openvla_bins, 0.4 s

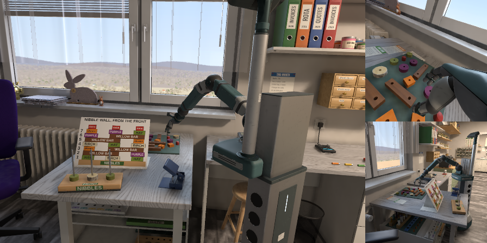R -112 81 1732, -40 90 15, -16 -23 96, 60, tips 15 9 125, 24 84 126, 6 84 125. Base. Camera 1341, 4 -97 -23

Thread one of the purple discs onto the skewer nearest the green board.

140 145 177 127 139 131 159 128 128 128 128 128 128 128 128 128 128 128 128
